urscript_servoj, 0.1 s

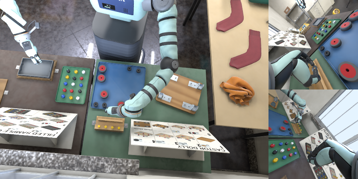R joints 47 104 -43 124 105 -35 13, 469 -300 219, 14 10 -98, 81 57 18, 0, tips 12 34 104, 18 42 105, 4 41 105. L joints 65 34 -40 63 110 -83 -28, 609 109 79, 1 0 -100, -20 98 0, 6, tips 15 -25 90, 15 -50 91, 6 -37 53. Torso joints 210. Base. Camera 794 206 1065, -33 -2 -94, -22 97 6
servoj([0.8268, 1.8116, -0.7460, 2.1602, 1.8240, -0.6103, 0.2268]) # right
rq_move(255) # right
set_thumb([0.012, 0.034, 0.104]) # right
set_index([0.018, 0.042, 0.105]) # right
set_middle([0.004, 0.041, 0.105]) # right
servoj([1.1427, 0.5936, -0.7042, 1.1001, 1.9140, -1.4481, -0.4876]) # left
rq_move(237) # left
set_thumb([0.015, -0.025, 0.090]) # left
set_index([0.015, -0.050, 0.091]) # left
set_middle([0.006, -0.037, 0.053]) # left
set_torso([0.210])
set_base([0.000, 0.000, 0.0000])

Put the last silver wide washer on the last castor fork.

set_thumb([0.013, 0.038, 0.103]) # right
set_index([0.017, 0.039, 0.105]) # right
set_middle([0.004, 0.040, 0.105]) # right
servoj([1.0847, 0.6979, -0.6622, 1.1856, 2.0712, -1.5979, -0.5842]) # left
rq_move(255) # left
set_thumb([0.015, -0.033, 0.087]) # left
set_index([0.016, -0.043, 0.088]) # left
set_middle([0.006, -0.038, 0.052]) # left
set_base([0.000, 0.000, -0.0004])
